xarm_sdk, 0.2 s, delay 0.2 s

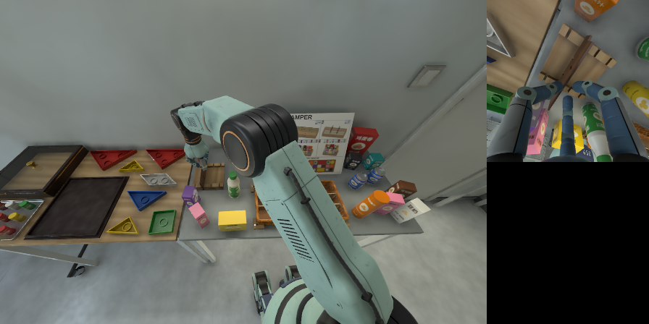R 515 322 917, -1 0 -100, -9 -100 0, 19, tips 0 -18 147, 15 9 147, -15 9 146. Base. Camera 49 200 1490, 62 -9 -78, -14 -99 0
arm.set_servo_cartesian([514.8, 322.3, 916.6, 179.8, 0.5, -5.2])
arm.set_gripper_position(115)
arm.move_thumb(0.0, -17.8, 147.0)
arm.move_index(15.2, 8.7, 146.5)
arm.move_middle(-15.2, 8.6, 146.5)
base.move(0.0, 0.0, 0.0)

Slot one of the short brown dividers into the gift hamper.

arm.set_servo_cartesian([515.2, 323.4, 911.9, 180.1, 0.3, -5.3])
arm.set_gripper_position(119)
arm.move_thumb(0.0, -17.9, 147.0)
arm.move_index(16.1, 8.7, 147.0)
arm.move_middle(-15.6, 8.8, 146.7)
base.move(-0.1, -0.1, 0.0)
